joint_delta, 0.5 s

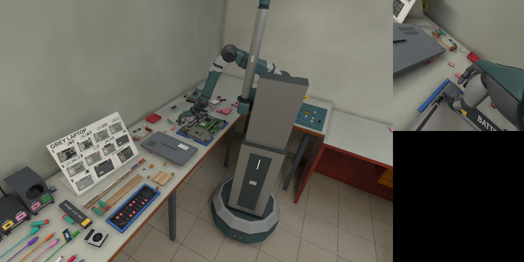R joints -101 62 103 -24 18, -70 557 848, -19 3 -98, 6 100 2, 10, tips 17 27 106, 18 62 108, 7 43 75. Torso joints 771. Base. Camera -1257 81 1737, 77 24 -58, 34 -94 5

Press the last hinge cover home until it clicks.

R496516479518418490t501507500i501490500m500500500 B500500500
